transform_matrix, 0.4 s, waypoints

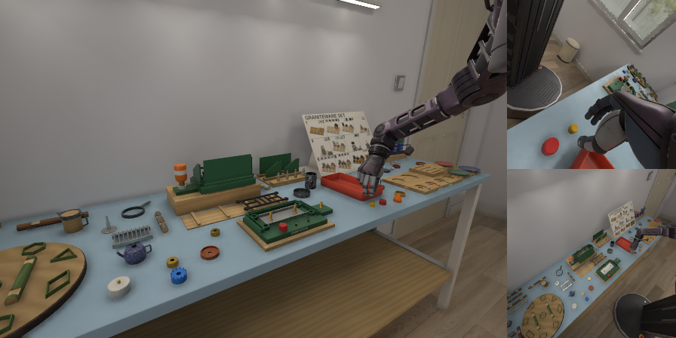R 283 -437 50, 1 0 -100, 20 98 0, 27, tips 12 20 105, 20 59 106, 5 59 106, -8 34 55, -18 33 50. Base. Camera 175 391 355, 55 -79 -29, -82 -57 -1
matrix: -0.981 0.196 0.006 0.283 0.196 0.981 0.001 -0.437 -0.005 0.002 -1.000 0.050; gripper: 0.027; thumb: 0.012 0.020 0.105; index: 0.020 0.059 0.106; middle: 0.005 0.059 0.106; ring: -0.008 0.034 0.055; little: -0.018 0.033 0.050
base: 0.000 0.000 0.000

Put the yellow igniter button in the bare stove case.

matrix: -0.981 0.196 0.005 0.275 0.196 0.981 0.001 -0.431 -0.005 0.002 -1.000 0.014; index: 0.020 0.060 0.106; little: -0.018 0.033 0.049
